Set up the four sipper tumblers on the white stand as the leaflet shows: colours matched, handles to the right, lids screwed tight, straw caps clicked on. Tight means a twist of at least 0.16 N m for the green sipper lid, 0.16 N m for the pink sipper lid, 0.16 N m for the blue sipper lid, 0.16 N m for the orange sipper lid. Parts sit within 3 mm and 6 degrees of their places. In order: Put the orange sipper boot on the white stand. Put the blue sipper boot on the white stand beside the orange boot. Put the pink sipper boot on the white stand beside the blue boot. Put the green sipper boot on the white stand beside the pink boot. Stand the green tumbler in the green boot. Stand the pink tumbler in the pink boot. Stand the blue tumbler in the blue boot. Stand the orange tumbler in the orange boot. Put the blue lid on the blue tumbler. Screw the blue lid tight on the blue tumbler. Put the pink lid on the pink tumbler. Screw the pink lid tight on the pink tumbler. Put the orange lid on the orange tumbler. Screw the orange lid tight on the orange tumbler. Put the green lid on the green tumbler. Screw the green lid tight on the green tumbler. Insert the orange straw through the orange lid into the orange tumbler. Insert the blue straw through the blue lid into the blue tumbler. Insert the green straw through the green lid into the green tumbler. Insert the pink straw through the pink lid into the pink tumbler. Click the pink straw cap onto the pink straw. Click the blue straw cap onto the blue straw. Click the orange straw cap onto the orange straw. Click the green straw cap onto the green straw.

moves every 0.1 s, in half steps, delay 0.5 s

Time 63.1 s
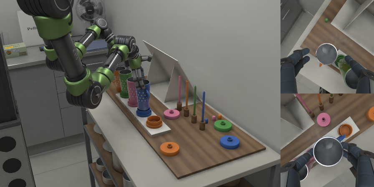C525 R495648592526597497487500401063t500461645i512542646m488542646e445615500 L462649671515597521581500441091t500555645i512446647m488446647e400616596

hold
hold
Rt500517497i500485498m500486498 L500508497
R500498497t500506500i500495500m500495500 L500518497t500495500i500504500m500504500
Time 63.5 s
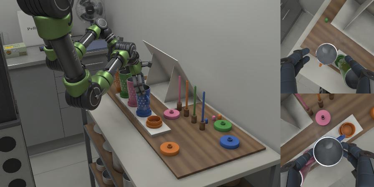C525 R495654592526597497488500401063t500461645i512542646m488542646e444615498 L462649671515597521581500441091t500555645i512446647m488447647e400616596

Rt500499500i500501500m500501500 L497536497t500494500m500505500
Rt500498500i500502500m500502500 L497546497t500494500i500505500m500505500
Rt500497500i500503500m500503500 L497546497t500494500i500505500m500505500
Rt500497500i500504500m500504500 L499536496t500494500i500505500m500505500
Rt500489500i500509500m500509500 L499522496t500494500i500505500m500505500
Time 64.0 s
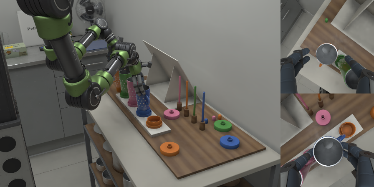C525 R495654592526597497488500401064t500461645i512542646m488542646e444615498 L462650671515597521581500441091t500555645i512446647m488447647e400616596

Rt500491500i500506500m500506500 Lt500494500i500505500m500505500
Lt500494500i500505500m500505500
Lt500500501i500505500m500505500
L499500498t500499500i500501500m500501500
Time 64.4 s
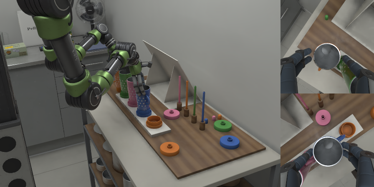C525 R495654592526597497488500401070t500457645i512544646m488545646e444615499 L462657671515597521581500441077t500547645i512452647m488453646e399617595

Lt500490499i500506500m500506500
Lt500480497i500512499m500512499
Lt500476495i500517498m500517498
Li500518497m500518497
Lt500477495i500520497m500520497
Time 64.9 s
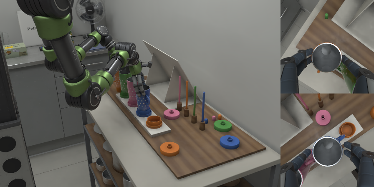C525 R495654592526597497488500401086t500448645i512551646m488551647e444615498 L462659671515597521581500441067t500543646i512458647m488458647e399617594

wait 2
R497482497 L499480496503502500500
R499462496 L499460496507508499500
R500424497 L501430489523526499500
R505392493502500499500t500496500i500504500m500503500 L505408481540546501500
R517368486507502496500t500495500i500505500m500505500 L511398463555564501500
R534360475515504490500m500504500 L519400451564572502500
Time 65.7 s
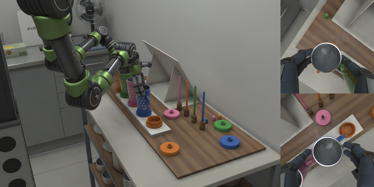C525 R495654592526597497488500401086t500448645i512551646m488551647e444615499 L462659671515597521581500441063t500539645i512458647m488459646e399617594

R561372458521508485500 L525414436565578501500
R587396442526510481500 L530426429564580502500
R609432428526512478500 L533440424564580502500
R623462420527512476500 L535448422562580503500
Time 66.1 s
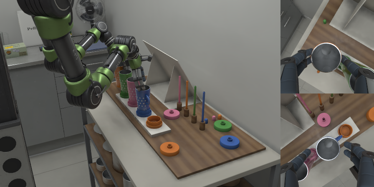C525 R496644592526597497488500401087t500447645i512552647m488552647e445615500 L462651670518594529573507432063t500539645i512458647m488459646e398617593

R629492415522512474500 L535458422561582504500
R628514413520514473500 L535464422560584507500
R625532413515516474500 L533470421559586509500
R622544412511516478500 L533474421559586509500
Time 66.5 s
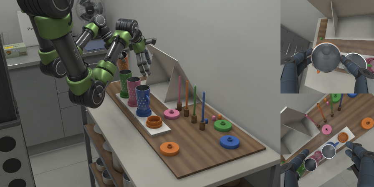C525 R504623587533594507485512402095t500443645i512555647m488555647e447615500 L467635662535579550539536415063t500539645i512458647m488459646e395619584

R621552411504516483500 L533478424554586510500
R618560411501516489500 L534482425554586512500
R615566413496516495500 L534484425553588514500
R612570413491518502500 L536486424553588514500
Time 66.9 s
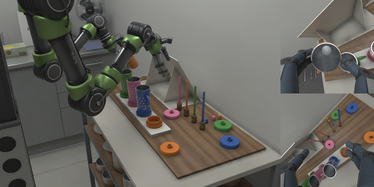C525 R526620574546587516481528406095t500443645i512555647m488555647e448617490 L473628650558562553499566425063t500539645i512458647m488459646e389620575

R608574414488518510500 L534488425551588515500
R603580415486518517500 L534488425552588516500
R600586417484516521500 L534490425552588519500
R597594420485516526500 L536492424551588521500
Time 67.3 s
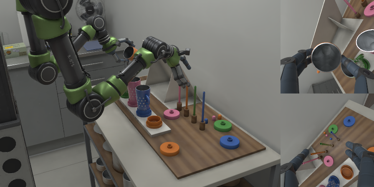C525 R547628560555582516476534409095t500443645i512555647m488555647e448618485 L479624637578551537465584459063t500539645i512458647m488459646e386620571

R588604425484514528500 L536494424551588521500
R578612431484514531500 L535496422550586523500
R559618446487512531500 L536498421549586525500
R542614460489512527500 L535500420548586527500
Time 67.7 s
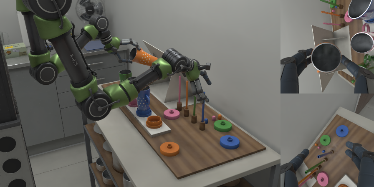C525 R565640546553585505465527410095t500443645i512555647m488555647e456616485 L486622624585551510448585508063t500539645i512458647m488459646e386620572

R524598475491508520500 L535502417548586530500
R510574487493506514500 L534504415549584532500
R501542494 L534506412549584535500
R497518497500502503500 L534510410546582537500
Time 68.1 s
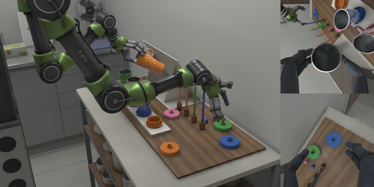C525 R581658533539592493455513412095t500443645i512555647m488555647e471610488 L492621611577562485455569557063t500539645i512458647m488459646e392620575

L535516407546582540500
L533524405546580543500
L532536404547580544500
L531546405547578544500
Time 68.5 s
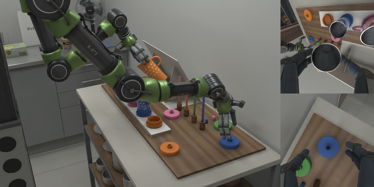C525 R587676528525596486449501414095t500443645i512555647m488555647e484602491 L498622597553580472482542589063t500539645i512458646m488459646e403619577

L524562413546576543500
L517572426545570538500
L511572450535556530500
L504560471525540521500
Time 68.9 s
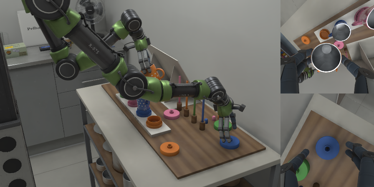C525 R587678527523596486448500414095t500443645i512555647m488555647e486601492 L504626582520596479521517596063t500539645i512458647m488459646e416616574

L500538487515522511500
hold
hold
hold
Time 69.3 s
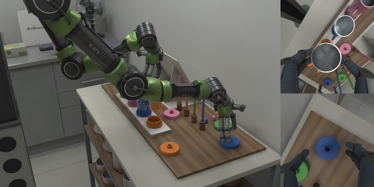C525 R587678527523596486448500414095t500443645i512555647m488555647e486601492 L508636568490599504559502581063t500539645i512458647m488459646e424612566

hold
hold
hold
hold
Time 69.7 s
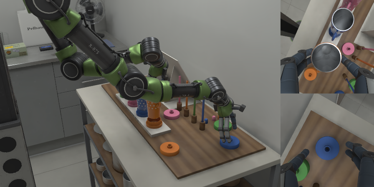C525 R587678527523596486448500414095t500443645i512555647m488555647e486601491 L509644564482597519572500569063t500539645i512458647m488459646e425612563

R495496504 L495498504
hold
hold
L497498503
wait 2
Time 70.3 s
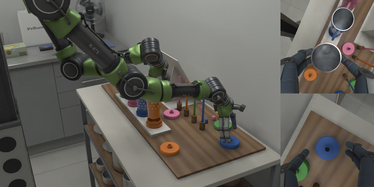C525 R587678527523596486448500414095t500443645i512555647m488555647e486601492 L509644564483597519572500569063t500539645i512458647m488459646e424612563

L497510500
L497524500
L497538500
L498542501
L498542501
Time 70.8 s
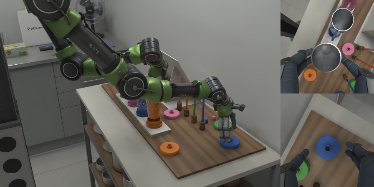C525 R586678528523596486448500414095t500443645i512555647m488555647e486601492 L508644565483597519572500569063t500539645i512458647m488459646e424612563

L498536501
L496524501
hold
hold
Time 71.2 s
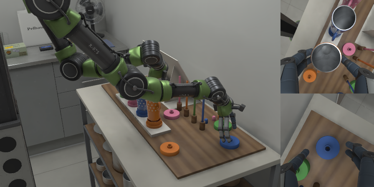C525 R587678528523596486448500414095t500443645i512555647m488555647e486601492 L509647565482597519572500569063t500539645i512458647m488459646e423612563

hold
R496506501 Lt500483497i500515498m500514498
R496518501t500505500i500496500m500496500 Lt500494500i500505500m500505500
R497534503t500506500i500495500m500495500 Lt500501500i500499500m500499500
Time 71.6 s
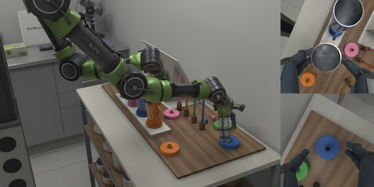C525 R587678528523596486448500414095t500443645i512555647m488555647e486601492 L509654565482597519572500569063t500539645i512458647m488459646e422613564

R497544503t500506500i500495500m500495500 Lt500502500i500498500m500498500
R497542503t500506500i500495500m500495500 L497498500t500502500i500497500m500497500
R496534501t500506500i500495500m500495500 Lt500503500i500496500m500496500
R497518500t500506500i500495500m500495500 Lt500512500i500491500m500491500
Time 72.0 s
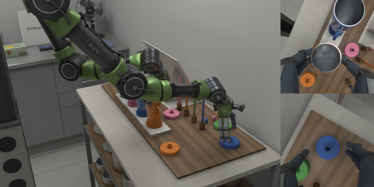C525 R586679528523596486448500414095t500444645i512555647m488555647e486601492 L508654565483597519572500569064t500539645i512458647m488459646e422613564

Rt500506500i500495500m500495500 Li500494500m500494500
Rt500501500i500499500m500499500 Lt500507500i500497500m500496500
R496500501t500506500i500496500m500496500 Lt500501500
Rt500511499i500492500m500492500 L498498501
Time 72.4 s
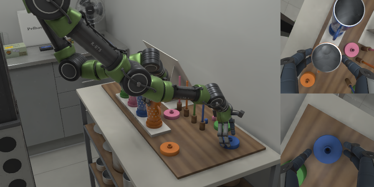C525 R586686528523596486448500414081t500451645i512549646m488549647e489598493 L509654565482597519572500569070t500542645i512455647m488456646e422613564

R496502501t500515499i500489500m500489500
Rm500488500
Rt500515499i500487500m500487500
hold
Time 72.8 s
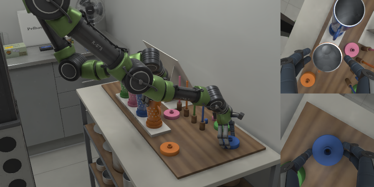C525 R586687528523596486448500414076t500454645i512547646m488547646e490597494 L508654565483597519572500569086t500553645i512449647m488450647e422613564

Rt500514499
hold
hold
L498484501
L498462501499498498500
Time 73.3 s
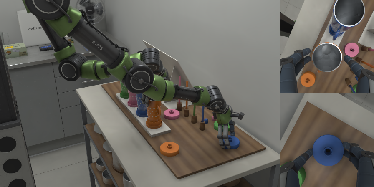C525 R587688528523596486448500414073t500456645i512546647m488546646e491596494 L508654565483597519572500569086t500552645i512449647m488449647e422613564

L498428501495488488500
L497402503490476475500t500495500i500504500m500504500
L493394504484458459500t500487500i500512500m500512500
R494500499 L488398507478446445500t500487500i500512500m500512500
R494490499 L482410510474440436500t500488500i500512500m500512500
R490476498 L477422513470438432500t500488500i500512500m500512500
R473452499500498500500 L461446516467438431500t500488500i500512500m500512500
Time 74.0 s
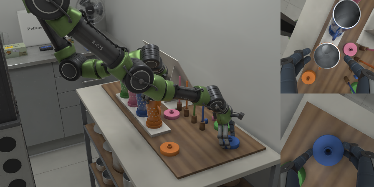C525 R587688528523596486448500414073t500456645i512546647m488546646e491596494 L509649565484597518571499571086t500552645i512449647m488449647e423612564

R449428498500494500500 L447472520464440431500t500489500i500512500m500512500
R418408500498482507500 L437500521464440431500t500497499i500503499m500503499
R396394505496468514500 L436522519461442431500t500498500i500503500m500503500
R383390516492454519500 L440538516460442429500t500497500i500502500m500502500
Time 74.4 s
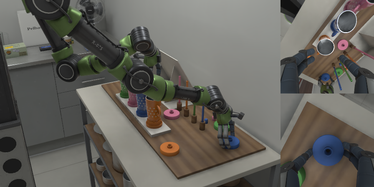C525 R586687528523596486448500414073t500456645i512546647m488546647e491597494 L508632565509599505548491587060t500539645i512461647m488461647e418614565

R379396527492444522500 L446548513457444429500t500492499i500507499m500506499
R377404539495436522500 L453554513456444430500t500499500i500501500m500501500
R374410549497428521500 L458556512454446432500t500495499i500505499m500505499
R372416559500422518500 L462560508453446430500t500502501i500500501m500500501
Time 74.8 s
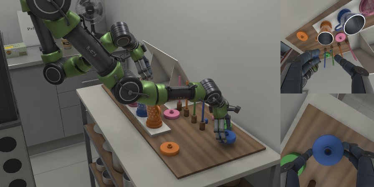C525 R580678528523596487451499413073t500456645i512546647m488546647e479606490 L502626568547588496511498599036t500526645i512474647m488474647e400619570

R370422565501416514500 L467562507451446431500
R372430574506414511500 L471566503448446431500
R374438583511412507500 L477568503447448432500i500499500
R376448592516412500500 L484572503447448432500
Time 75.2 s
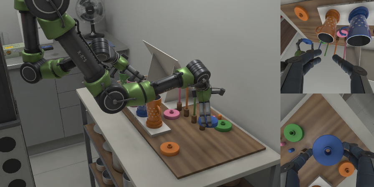C525 R560661532517598489479492403073t500456645i512546647m488546647e468612487 L494633570579562500483523596028t500522645i512477646m488477646e373619577

R380456599521412493500 L488574502445448434500
R382466605527416488500 L494576499444448435500
R385474612530420486500 L499578498444450435500
R390486619530422483500 L500578497445452439500
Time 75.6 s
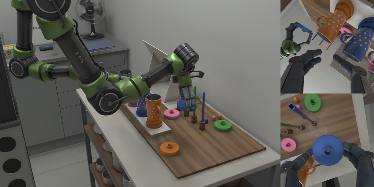C525 R539647542513599496525493403073t500456645i512546647m488546647e463613488 L489642572595528515471557577029t500523645i512477647m488477647e362616584

R398496625526426484500 L502576496449456444500
R410512626515436490500 L503568497456466456500
R423522620503448497500 L502558499469476469500
R445526594491460502500 L500538500480486482500
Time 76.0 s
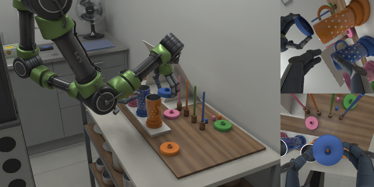C525 R520640559514598512568499427073t500456645i512546647m488546647e458614491 L487654573592500539480586547030t500524646i512477647m488477647e367617584

R466524562485470504500
R483516530488482505500
hold
hold
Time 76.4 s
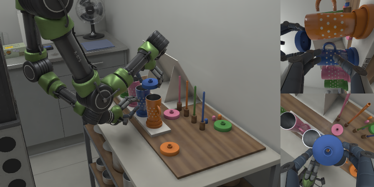C525 R503639579513594532592500461073t500456645i512546647m488546647e455614496 L487667573576486563503598518030t500524646i512477647m488477647e380619578

hold
hold
hold
hold
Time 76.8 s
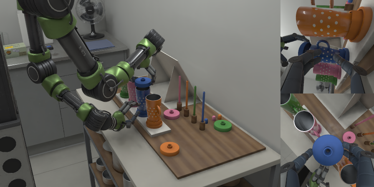C525 R496643592506596528598500480073t500456645i512546647m488546647e458610506 L488672574571486569510599510030t500524646i512477647m488477647e383620575

hold
R499500498
L500498497
R500500497
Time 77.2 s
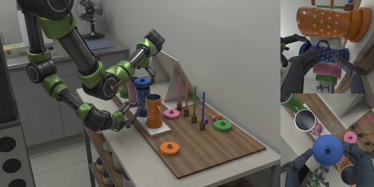C525 R495643592505596527598500481073t500456645i512546647m488546647e459609507 L487671573571486569510599510030t500524646i512477647m488477647e383620575

hold
R499500498 L499500498
hold
hold
R497508497 L512498505
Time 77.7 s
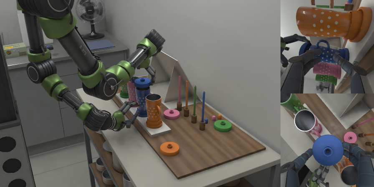C525 R495644592505596527598500481073t500456645i512546647m488546647e459609507 L488671573571486569510599509030t500524646i512477647m488477647e383620575

R499518496 L526498510
R499524493 L541498515
R499524496 L545498517
R499522496 L540498517
R499518498 L529498513
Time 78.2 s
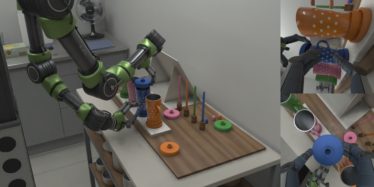C525 R496644592505596527598500481073t500456645i512546647m488546647e459609507 L488672573571486569510599510030t500524646i512477647m488477647e384620575

L515500506
hold
hold
hold
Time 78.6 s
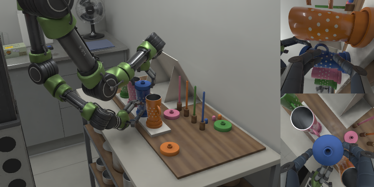C525 R496647592505596527598500481073t500456645i512546647m488546647e458610506 L493671576571486569510599510030t500524646i512477647m488477647e386620573

hold
R497504500500546500500 L500498500
R493504501500590500500
R491504502500626500500
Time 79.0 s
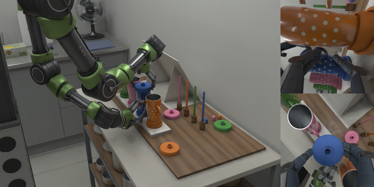C525 R496649592505596527598500481073t500456645i512546647m488546647e458610506 L497671577571486569510599510030t500524646i512477647m488477647e389620572

R491504502501638502500
R493504504501642502500
R494504505503644500500
R495504507502642499500
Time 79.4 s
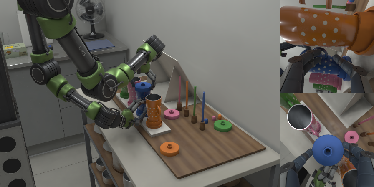C525 R496649592507596527597500476073t500456645i512546647m488546647e458610505 L497672577571486569510599510030t500524646i512477647m488477647e389620572

R495504507503634497500t500511499i500491499m500491499
R497502505503598497500t500504500i500497500m500497500
R497500503t500499500i500501500m500501500 Li500501500
Rt500498500i500502500m500502500
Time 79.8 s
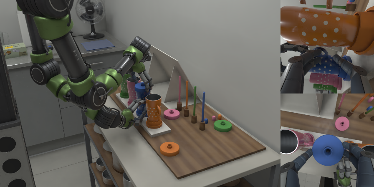C525 R495649592523596514555499417073t500456645i512546647m488546647e448615498 L497671577571486569510599510030t500524646i512477647m488477647e389620572

R499498498502500499500t500497500i500503500m500503500
R499500496500458500500t500496500i500504500m500504500
R499500493500412500500t500492500i500507500m500506500
R499498493500378500500i500504500m500504500 Li500499500
